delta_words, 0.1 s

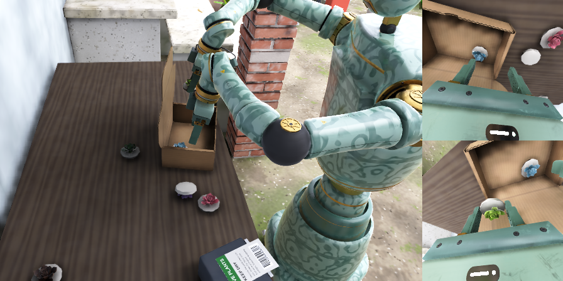R -17 547 929, -32 95 3, -9 0 -100, 52. L -1 593 747, -22 98 1, -4 0 -100, 72. Base. Camera 721, 5 64 77, 100 -8 0

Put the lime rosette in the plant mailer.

R right 8 down 37 near 35 tipnear 1 ccw 2 close 1 L right 22 down 6 near 52 tipnear 1 cw 2 tipright 1 B500500500
